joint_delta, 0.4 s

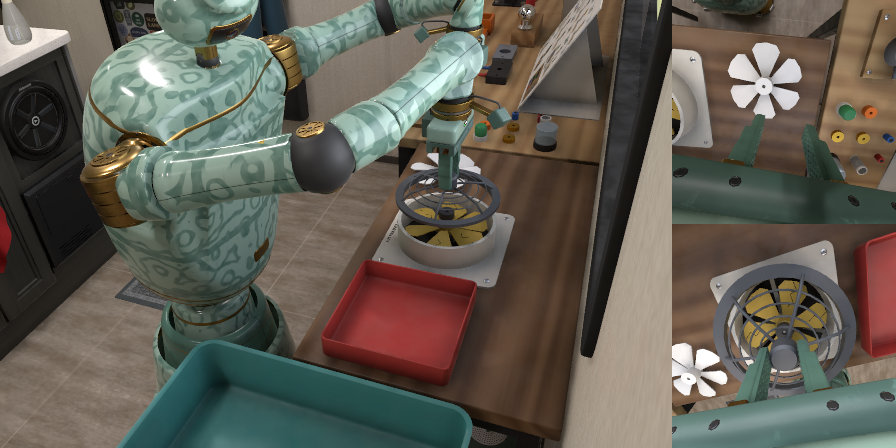R joints 116 -4 -86 68 -120 119 -144, 515 76 140, 1 0 -100, -5 -100 0, 31. L joints 111 66 -76 108 154 -140 -90, 470 347 157, 0 0 -100, 14 99 0, 44. Torso joints 222. Base. Camera 725 -830 714, -35 73 -58, 92 39 -7

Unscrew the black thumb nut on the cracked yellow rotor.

R501524503531502503516470 L495491506505495508494497 B500500500
